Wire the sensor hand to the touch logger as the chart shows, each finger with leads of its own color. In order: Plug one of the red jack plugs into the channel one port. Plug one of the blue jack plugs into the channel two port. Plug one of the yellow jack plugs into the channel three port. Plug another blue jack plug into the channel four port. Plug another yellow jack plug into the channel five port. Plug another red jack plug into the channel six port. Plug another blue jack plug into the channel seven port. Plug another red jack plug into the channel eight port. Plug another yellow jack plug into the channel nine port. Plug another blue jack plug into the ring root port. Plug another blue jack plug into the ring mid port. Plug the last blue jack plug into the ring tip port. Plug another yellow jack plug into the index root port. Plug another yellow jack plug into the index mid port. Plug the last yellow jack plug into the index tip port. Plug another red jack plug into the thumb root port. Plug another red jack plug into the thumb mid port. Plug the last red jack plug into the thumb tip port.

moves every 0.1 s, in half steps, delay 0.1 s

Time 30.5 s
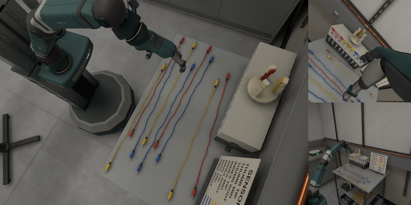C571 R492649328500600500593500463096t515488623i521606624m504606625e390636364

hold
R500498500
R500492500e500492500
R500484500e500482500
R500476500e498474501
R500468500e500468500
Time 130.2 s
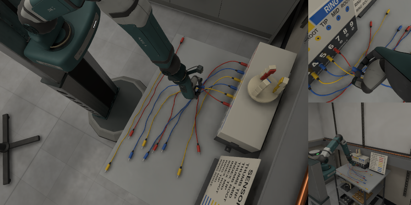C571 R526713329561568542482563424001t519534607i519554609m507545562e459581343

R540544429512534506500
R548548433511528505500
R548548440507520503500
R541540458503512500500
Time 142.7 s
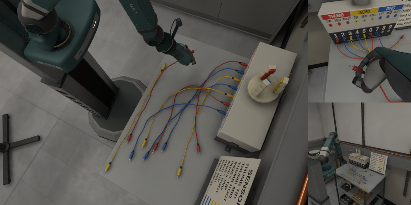C571 R516705364536575555543539419001t518536606i518558607m506545562e455572359

R508498433512532506500
R507502431512532506500
R507506431512532506500
R507508431512532506500
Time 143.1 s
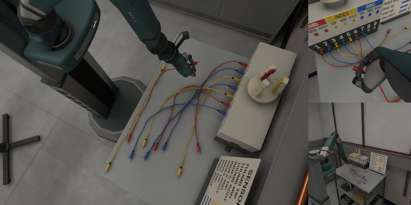C571 R518704350545572552521549415001t518536606i518558607m506545562e455572352

R507512431512532506500t502510495i502490495m500500501
R507516428512532506500t502508496i502492496
R509522427512532506500t502510495i502491494
R510526426511534505500t502512494i502489493
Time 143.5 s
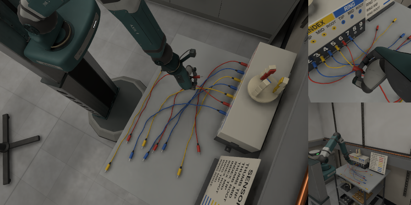C571 R521707336554570547498557418001t519536605i519557607m506545563e456576345

R511530423511534505500t502514493i502487492
R514534421511534505500t502516491i503485491
R520540419511532505500t503517490i504484489
R527548418511530505500t502518489i503482488
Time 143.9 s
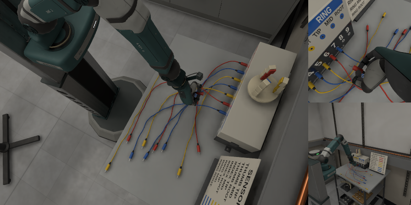C571 R524713322562568539478562425000t519536605i519557607m506545563e458582339

R532550422508526504500t503519489i504481488
R537550431507520503500
R536544447503514500500
R531532465502508499500
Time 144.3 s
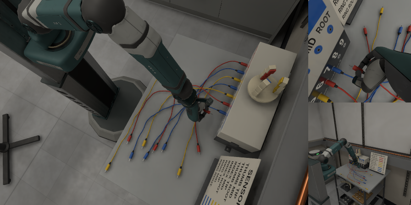C571 R533725304566568531461566436000t519536606i518557608m506545563e464599330

R522518479
Rt502518490i504483489
R500500497t502516491i503485490m500500499
Rt502512494i503488493m500501498
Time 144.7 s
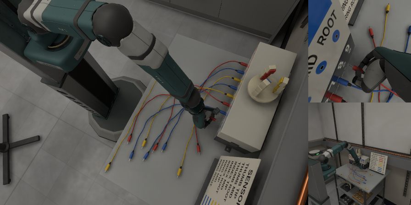C571 R537729301567568529460566437000t519536606i518557608m506545563e465603329

Rt501509496i501491495m500501499
Ri502491495
R500500500
R504502499497496500500
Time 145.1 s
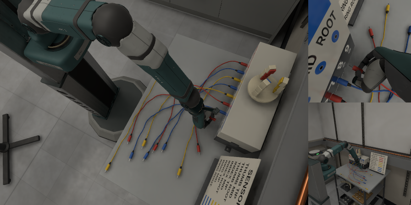C571 R537729300567568529460566437001t519536606i518557608m506546562e465603329

R510504497492488496500
R512504496492488496500
R510502497
R509498496499500498500
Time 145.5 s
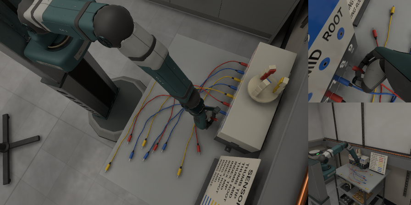C571 R539729300567568531466565432001t519536606i519557608m506546562e465605329

R511498495
R508498494499504496500
R503496493499510488500
R503496493498510487500
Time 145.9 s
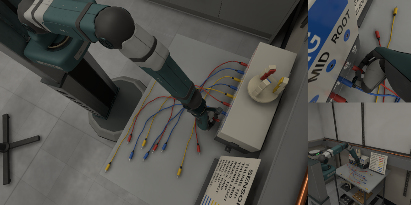C571 R540729299569566529466565432001t518536606i519557608m506546562e465605329

Rt502509496m500499501
R502498499t503510495i502490494
Rt502512494i502488493
Rt503515492i503485490
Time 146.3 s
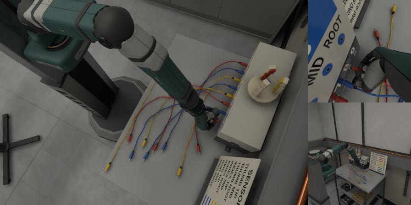C571 R541729298573563526467567433001t518536606i519557608m506545562e465605329

R503498498t503517491i503484489
R508498497t503519489i504482488
R513496493t503520488i504481487
R517496493t504520488
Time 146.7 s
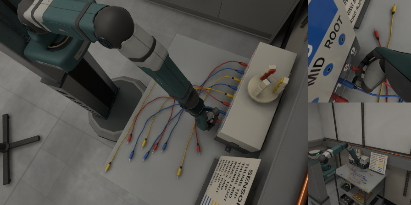C571 R541728298573563526467567433000t518536606i518558608m506545563e465606329

R517496493i505481486
R517494493
R517494493
R517496493
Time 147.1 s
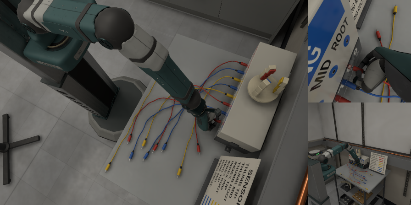C571 R542728297573563526467567433000t518536606i518558608m506545563e465606329

R514498495
hold
hold
R506498498
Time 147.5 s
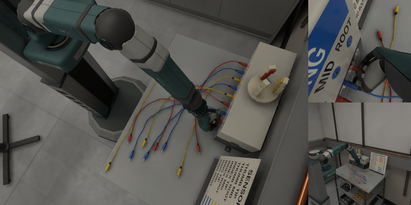C571 R543728297573563526467567433000t518536606i518558608m506545563e465607329

R501500502500500500500
R500500503
R497500502t503515492i503485490
Rt501505497i501494497
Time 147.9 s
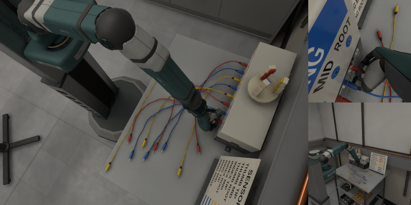C571 R543728297573563526467567433000t518536606i518558608m506545563e465606329

Rt499499500i500501500
R498498501t499496501i499503500
Rt499495501i499505499
Rt499493500i499506499m500499505
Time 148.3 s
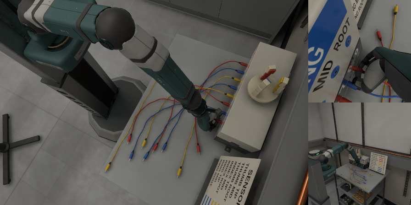C571 R543728298573563526467567433005t518533607i518561608m506545563e465606329

Rt500497500m500499506
Ri500502500m500500506
R497500500m500500506
R483490500i500499500m500500505
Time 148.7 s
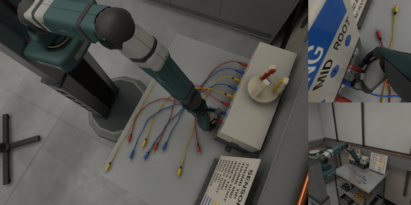C571 R542728298573563526467567433010t518530607i518565608m506544570e465606329

R465478503500502500500m500500504
R447460512
R430450523497498500500
R425448537494490499500m500500501
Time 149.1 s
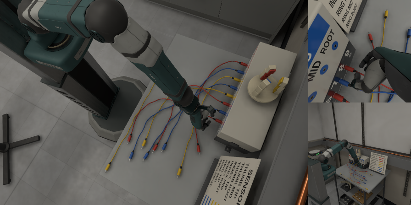C571 R534722299573563526466566433010t518530607i518565608m506544574e463598329

R430454551493484500500
R439464559488476501500
R447474560484470499500
R455482560484468499500
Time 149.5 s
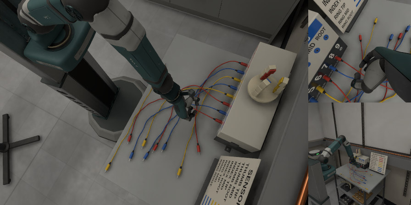C571 R517713311569565532479560423009t518530607i518565608m506544574e455581334

R461488558484468499500
R464492556483468500500
R466494555483468500500
R467496556484468499500
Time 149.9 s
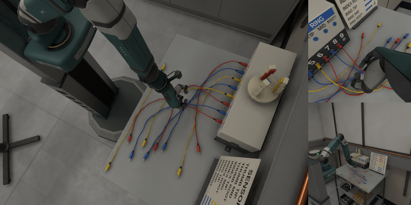C571 R509711322562569538497551414009t518530607i518565608m506544574e454577337

R468496555484470499500
R469498552483470497500
R469500552483468497500
R469504552483468500500
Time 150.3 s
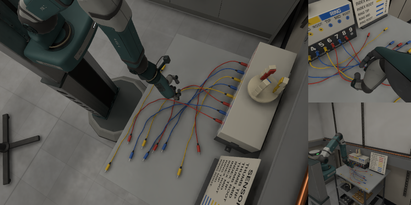C571 R500710334552574543521537410009t518530607i518565608m506544574e454575342

R472506553484470499500
R473508552483470497500
R472510550483468497500
R472512550483468497500
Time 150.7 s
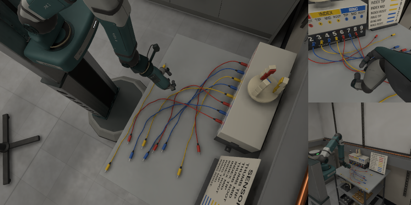C571 R493712344543579543542525413009t518530607i518565608m506544574e457577346

R475514550483470497500
R475516550483470497500
R474520549483470497500
R474526549482470496500
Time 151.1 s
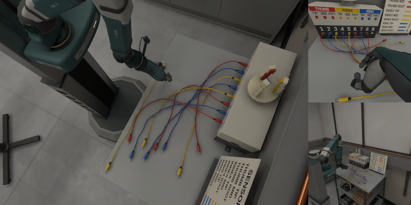C571 R488715353536583542559514421009t518530607i518565608m506544574e461581349

R474536549484470495500
R471552546485470496500
R471564541485474496500
R474562529490482497500
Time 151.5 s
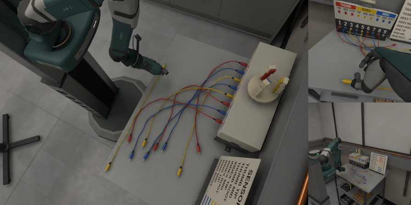C571 R481726363529588538577502436009t518530607i518565608m506544574e471598356

R482550513496492498500
R491528504
hold
hold
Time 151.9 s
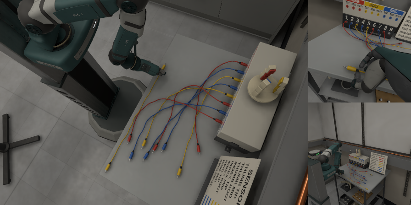C571 R478733365529588537579500439009t518530607i518565608m506544574e474608357

hold
R500500500
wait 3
R511504505500498500500
R521508509500496500500
R524510512500496500500
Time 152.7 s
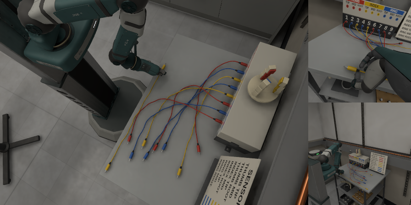C571 R479734366528588537580500440009t518530607i518565608m506544574e474608358

R521512509
R511518505500498500500
R504522502
R500520500
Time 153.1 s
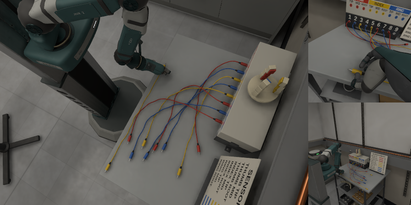C571 R483737368527588538581500441009t518530607i518565608m506544574e474609360

R500514500
hold
Rt499504500i500496500
Ri500496501
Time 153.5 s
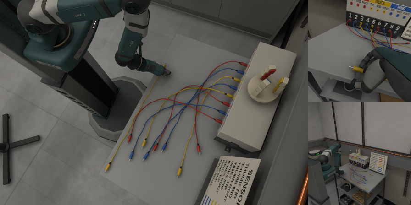C571 R483739368528588538581500442009t519530606i518564607m506544574e475612360

Ri500496501
Rt499503501i500496501
Ri500496501
Rt499498501i500496501
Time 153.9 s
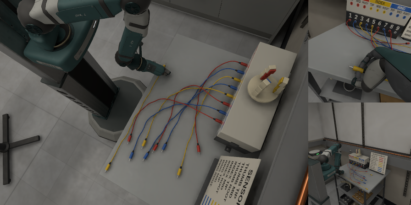C571 R483739368528588538581500442003t519534606i518560607m506544574e475612360

Rt499501499i500497499m500500499
Rt500509494i502491494m500500497
R498508501t501517490i503485490
Rt501518490i503484490m500500497
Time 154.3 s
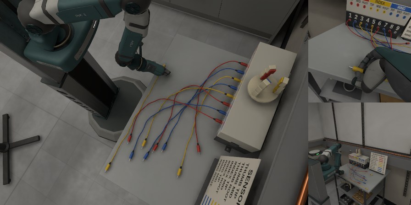C571 R483739368528588538581500442001t519534605i519558606m506544573e475612360

Rt501518490i503484491m500500497
Rm500500497
Rt501518490i503483491m500500497
Rm500500497
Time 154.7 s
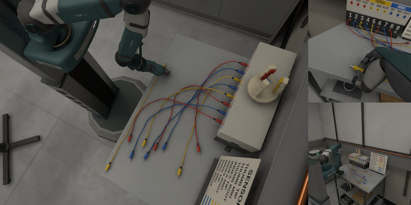C571 R483739368528588538581500442000t519536605i519557606m506544569e475612360

hold
R500498500m500500497
R500484497501502502500
R505458489504508502500t501517490i503485491m500500497
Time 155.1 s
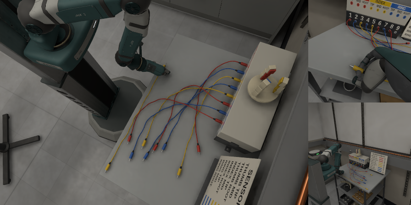C571 R483739368527588538581500442000t519536605i519557607m506544565e475610360

R511430477510516503500t501513493i502488494m500501498
R518422467514524505500t501509495i502492496m500501498
R522432459515528507500
R524446455517530507500t501508495i497493496m500501499
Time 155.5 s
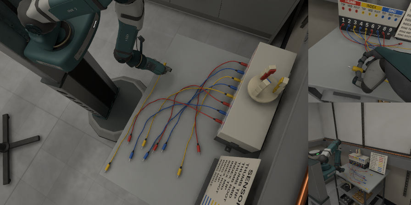C571 R486726363530586541574506433000t518535606i523557607m506545563e470596356

R525456452517530507500
R524464451517530507500
R524468451516530505500m500500501
R525474450516530505500
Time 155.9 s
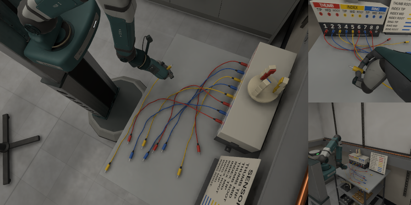C571 R492715353536582545554521419001t518535606i519557607m506546562e460579350

R524478448516530505500
R524482448516530505500
R523484446516530505500
R523488446515530507500
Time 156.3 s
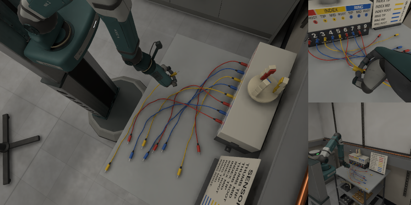C571 R498711342543578546534533412001t518535606i519557607m506545563e454574345

R524492445515530504500
R525498442515530504500
R525500442515530504500t502511495i502491496
R524504441516532505500t502510495i502492496
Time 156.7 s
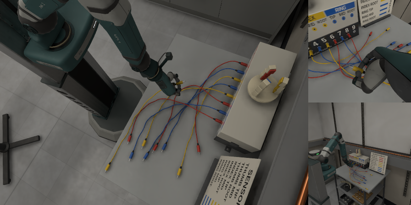C571 R504709331550574544512544411001t518535606i519557607m506545563e452573341

R524508441516532505500i502491495
R525512440514530505500t502513493i502489493
R529518437514532505500t502515492i502487492
R531524433514532505500t502517490i500486491
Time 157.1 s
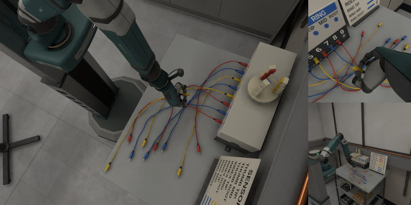C571 R510711319557572540489554417001t519535606i524556607m506545563e454577336

R536530430512532503500t503518489i498485490
R540536429512530503500t503519488i503484490
R546542430512528503500
R549546432510524503500
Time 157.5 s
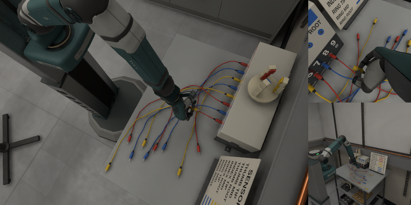C571 R519718304563570533469562428000t519536605i519557607m506545563e458588329

R551546441507518503500
R545540453506512501500
R535530467502506499500
R521520482
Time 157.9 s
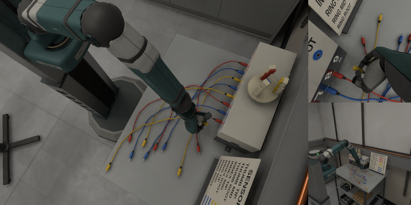C571 R530728293566570528459565435000t519536605i519557607m506545563e462602325

Rt503517490i503485491
R500500497t502515491i502487492
Rt502511494i502490495m500500499
R500500500t501508496i501494497
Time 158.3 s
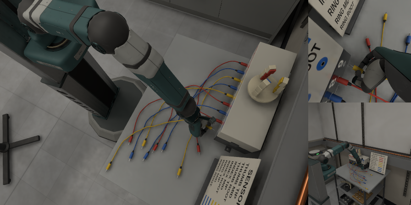C571 R532729292566569528460565435000t519536606i519557607m506545563e462604324

hold
hold
R506504501501500502500
R512506499
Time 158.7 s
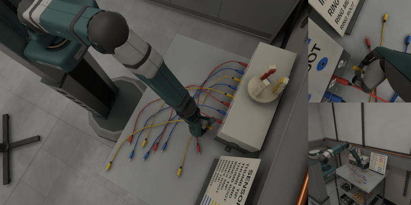C571 R532729292566569528460565435001t520535606i518558607m506545562e462604324

R513504498
R511502495
R508500494
R506500495
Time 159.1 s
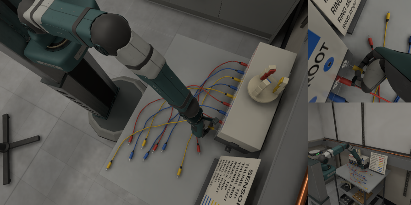C571 R535730291566570528459565435001t520535606i518558607m506545562e463607324

hold
R503498498i502492496m500500501
R504496495499504496500t501511494i502490494
R504494492499508491500t501513493i502488493
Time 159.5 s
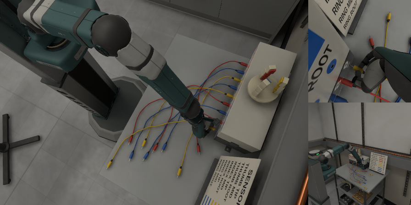C571 R535730291566570529459565436001t519536606i519558607m506545562e463607324

R504492492497508490500t502515492i502486492
R504492492499506491500t503517490i503485491
R504494495499504496500t504518489i503483489
Ri502482488
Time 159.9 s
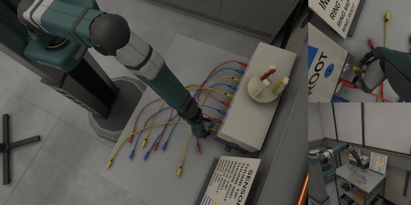C571 R536729289571566524460566437001t517536605i519557607m506545563e463606324

Ri504483489
hold
R502498496
R507496493
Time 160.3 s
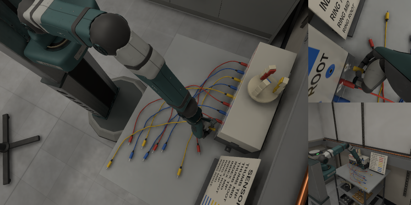C571 R536729289572566524460566437001t518536606i519557607m506545563e463606324

R512494489
R516496488499500498500
R515496489
R515494489
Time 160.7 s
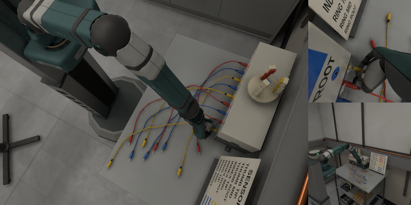C571 R538729288572566524460566437001t517536606i518557607m506545563e463607324

R517496490
hold
R514498492
R511498495
